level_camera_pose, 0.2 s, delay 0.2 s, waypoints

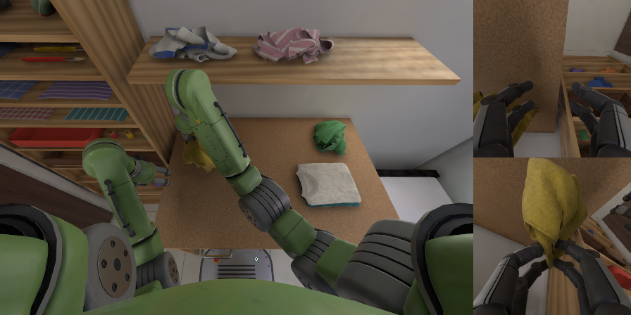R -150 456 397, -21 92 34, -80 4 -60, 2, tips 18 -9 147, 18 9 147, -18 8 147, -18 -8 147. L -299 576 272, 0 97 25, -100 0 0, 59, tips 18 38 147, 18 -38 147, -18 -38 147, -18 38 147. Base. Head 0 57. Camera 1523, 0 84 54, 100 0 0
R462614349479592534420504440002t500500500i500500500m500500500r500500500 L425644318500597525400500500059t500500500i500500500m500500500r500500500 B500500500 E500500

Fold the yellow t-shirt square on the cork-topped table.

R463612349479591535420504440000t500526485i500464476m500463475r500535476 L425644318500597525400500500060 B499499500
